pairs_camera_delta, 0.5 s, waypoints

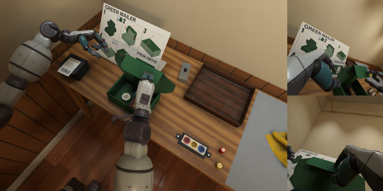R 2 -71 764, 3 -50 87, 35 -81 -47, 13, tips 22 33 153, 23 80 154, 9 54 93. L -213 -221 857, 67 74 9, -66 65 -39, 16, tips 22 -32 153, 23 -83 155, 9 -55 92. Camera 832, 3 -49 -87

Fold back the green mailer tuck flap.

R: position x=+26 y=+52 z=-44 rotation rx=-8.6 ry=-4.8 rz=+3.7 grip=+9 thumb thumb_x=+0 thumb_y=-5 thumb_z=+0 index index_x=-2 index_y=+9 index_z=+0 middle middle_x=+0 middle_y=-1 middle_z=-1 | L: position x=+0 y=+0 z=-1 grip=+1 thumb thumb_x=+0 thumb_y=+0 thumb_z=+0 index index_x=+0 index_y=+0 index_z=+0 middle middle_x=+0 middle_y=+0 middle_z=+0
